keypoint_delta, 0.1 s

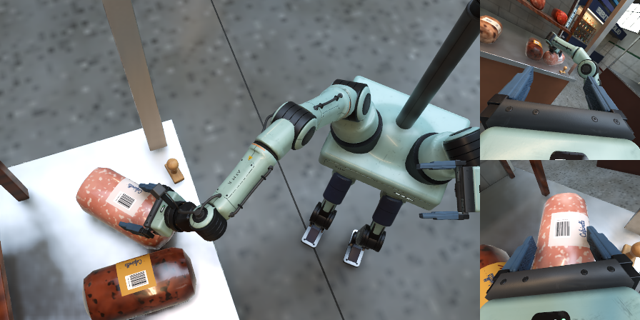R -230 1217 422, -80 50 33, 38 0 93, 94. L 411 1061 407, -100 7 -1, -3 -33 94, 94. Camera 2323, 1 91 41, 100 -2 0

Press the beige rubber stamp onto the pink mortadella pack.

R539508518508510480493511486 L499500500
